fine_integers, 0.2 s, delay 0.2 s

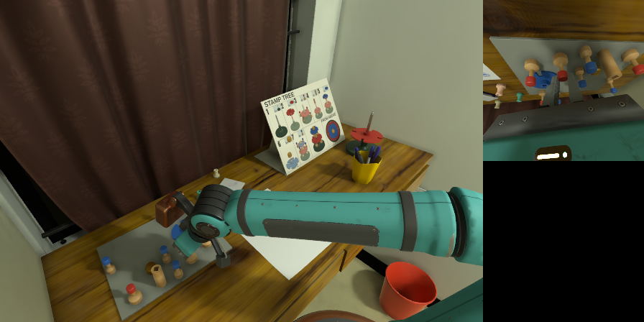R 507 120 66, 52 3 -85, -6 100 0, 17. Camera 119 359 617, 52 -64 -56, -79 -61 -4
50690,11987,6625,-789,25931,205,1708

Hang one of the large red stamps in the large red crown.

48147,7494,10832,-223,26165,38,29
